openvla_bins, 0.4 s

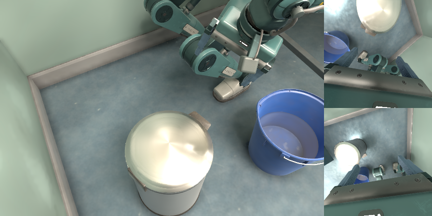R -176 -310 544, 2 54 84, -46 -74 49, 110. L 132 -93 544, -20 34 92, -83 -56 2, 110. Camera 1020, -2 -54 -84

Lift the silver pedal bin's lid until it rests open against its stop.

128 128 128 128 128 128 255 135 141 170 144 77 99 255
